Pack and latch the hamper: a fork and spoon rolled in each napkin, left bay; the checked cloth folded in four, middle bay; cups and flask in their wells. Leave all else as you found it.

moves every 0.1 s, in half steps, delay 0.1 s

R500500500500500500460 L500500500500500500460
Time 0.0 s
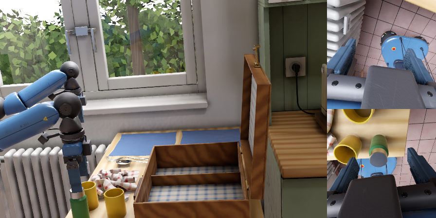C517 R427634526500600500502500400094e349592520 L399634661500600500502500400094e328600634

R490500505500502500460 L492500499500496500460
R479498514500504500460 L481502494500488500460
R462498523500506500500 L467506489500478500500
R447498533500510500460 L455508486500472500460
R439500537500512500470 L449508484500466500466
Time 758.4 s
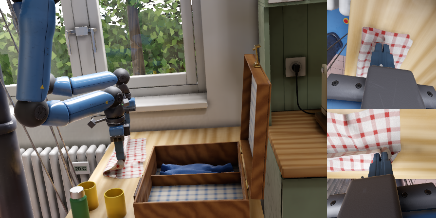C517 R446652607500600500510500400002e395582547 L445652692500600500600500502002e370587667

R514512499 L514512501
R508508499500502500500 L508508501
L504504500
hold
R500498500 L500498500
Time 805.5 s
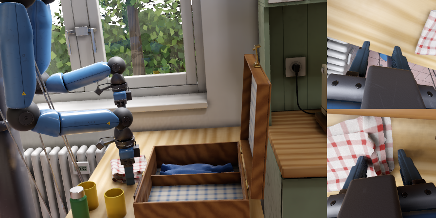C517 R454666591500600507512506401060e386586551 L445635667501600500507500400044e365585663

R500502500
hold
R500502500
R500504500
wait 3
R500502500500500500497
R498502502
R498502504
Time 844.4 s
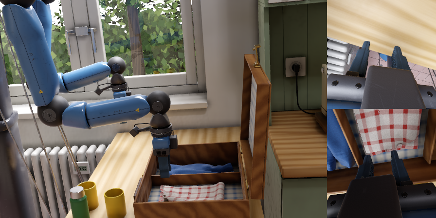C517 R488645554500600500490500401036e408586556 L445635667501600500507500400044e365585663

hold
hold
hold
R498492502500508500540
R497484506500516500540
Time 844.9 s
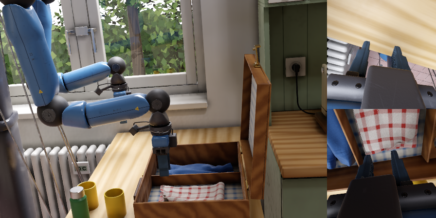C517 R488644553500600500489500401036e408586556 L445635667501600500507500400044e365585663

R493476509500524500540
R489470513500530502540
R487472515500534502528
R487478515500534500500
R487486515500534500500
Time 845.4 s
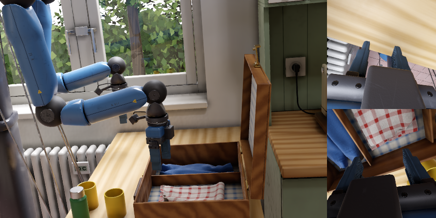C517 R485637557500600500463500407078e406586557 L445635667501600500507500400044e365585663

R487492517500534500500
R485496517500532500500
R483496517500532500500
R484496519500534500500
R484496519500534500500
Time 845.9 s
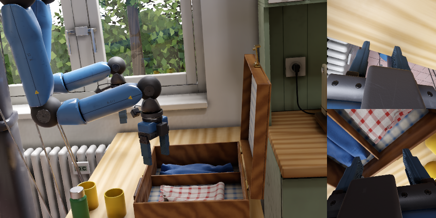C517 R481635561500600500436500423078e403587557 L445635667501600500507500400044e365585663

R484498521500534500500
R482498522500534500500
R480498522500534500500
R480498524502532500500
R480498524502532500500
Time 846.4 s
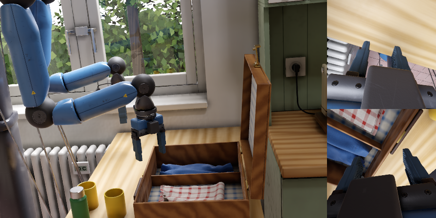C517 R476635567500600499415500448078e398587557 L445635667501600500507500400044e365585663

R480498524500532500500
R484500519500526500500
R489500513500516500500
R495500506500508502500
hold
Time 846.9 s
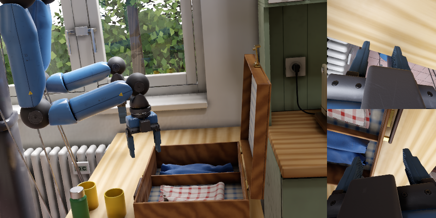C517 R472635572500600500405500469078e395587556 L445635667501600500507500400044e365585663

hold
hold
B500500496
B500500485
B500500469
B500500454
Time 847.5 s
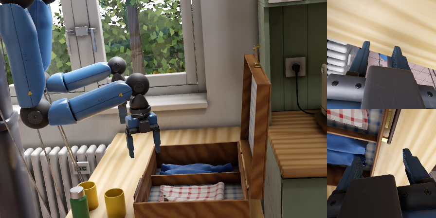C517 R471635571499600500404499471078e394587556 L446635666501600500505500400044e366585663

B500500442
B500500435
B500500432
B500500433
B500500438
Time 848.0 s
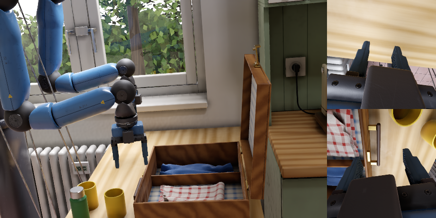C517 R461635549499600500400499492078e382587552 L457635648500600500483500401044e379585663

B500500447
B500500459
B500500475
B500500490
hold
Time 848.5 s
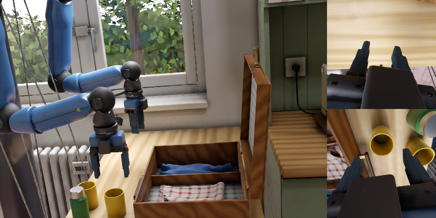C517 R449635534499600500401499510078e372587551 L463635632500600500466500406044e388585661

hold
hold
hold
hold
R500510498
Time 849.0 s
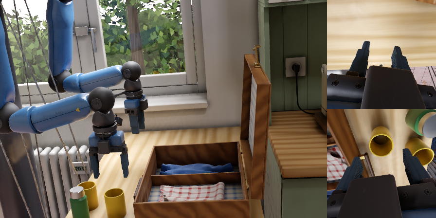C517 R449635534499600500401499511078e372587551 L463635632500600500465500406044e388585661

R500522498
R498534500500500498500
R498542500
R498546500
R500546498
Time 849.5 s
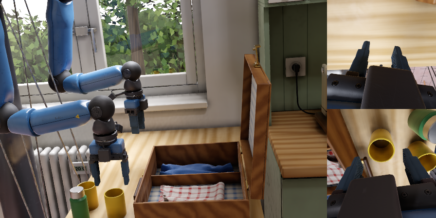C517 R448642534500600500401500511078e371587552 L463635632500600500465500406044e388585661

R500546500
R500544500
R500534500
R500522500
R500510500
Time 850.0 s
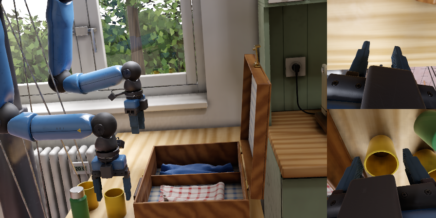C517 R448654534500600500401500511078e371587552 L463635632500600500465500406044e388585661

hold
R500500500
hold
R500500500500500500495
hold
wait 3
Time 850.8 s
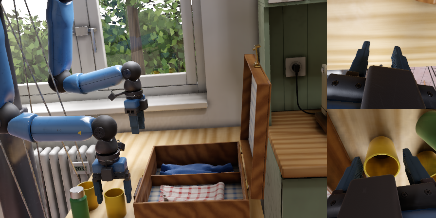C517 R448655534500600500401500511073e371587552 L463635632500600500465500406044e388585661

R500498500500500500495
hold
R500500500500500500495
hold
R500500500500500500495
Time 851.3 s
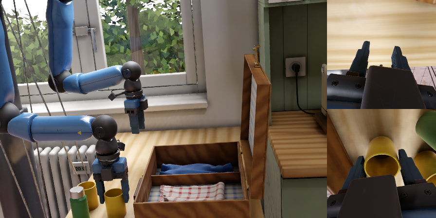C517 R448655534500600500401500511063e371587552 L463635632500600500465500406044e388585661

hold
R500500500500500500495
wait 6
R500486500
R500472500
R500456500
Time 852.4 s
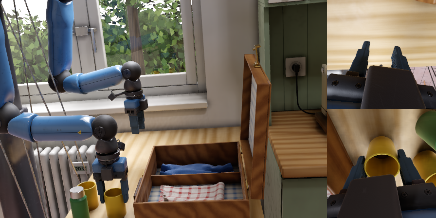C517 R449654534500600500401500511059e371587552 L463635632500600500465500406044e388585661

R498444500
R500440500
R502440500
R506440496
R509442493
